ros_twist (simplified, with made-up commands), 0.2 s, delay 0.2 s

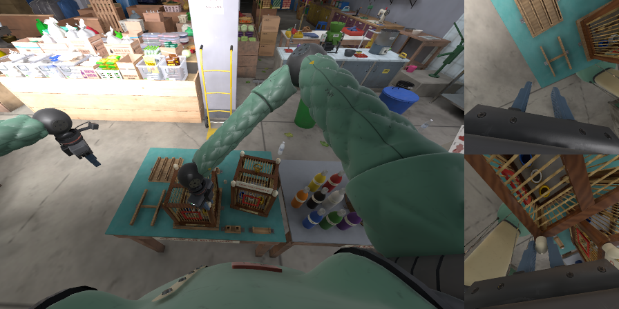R 428 63 1030, -10 -18 -98, 88 -48 0, 22. L 631 541 1150, 0 0 -100, -76 -65 0, 40. Base. Head -7 49. Camera 141 -2 1682, 65 -8 -76, -12 -99 1

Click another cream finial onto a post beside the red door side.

right_twist: {linear: {x: -0.002, y: -0.002, z: -0.022}, angular: {x: 0.00, y: 0.00, z: 0.00}}
right_gripper: {position: 0.000}
left_twist: {linear: {x: -0.002, y: 0.000, z: 0.001}, angular: {x: 0.00, y: 0.00, z: 0.00}}
left_gripper: {position: 0.040}
cmd_vel: {linear: {x: 0.000, y: 0.000}, angular: {z: 0.00}}
head: {pan: 0.00, tilt: 0.00}
